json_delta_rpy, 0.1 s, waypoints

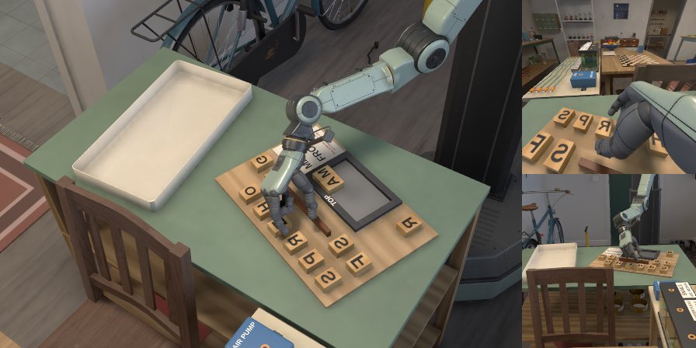R 749 -259 874, 30 50 -82, 87 -48 2, 37, tips 20 17 148, 20 95 150, 8 53 90, -13 48 80. Camera 1613 183 2130, -57 -35 -75, -46 88 -6

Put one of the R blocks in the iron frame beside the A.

{"arm": {"position": {"x": 3.5, "y": -0.5, "z": -0.8}, "rotation": {"roll": 0.8, "pitch": -0.3, "yaw": -1.3}, "thumb": {"thumb_x": 0.1, "thumb_y": -0.2, "thumb_z": 0.0}, "middle": {"middle_x": 0.2, "middle_y": -0.4, "middle_z": -1.4}, "ring": {"ring_x": 0.1, "ring_y": -0.2, "ring_z": 0.1}}}
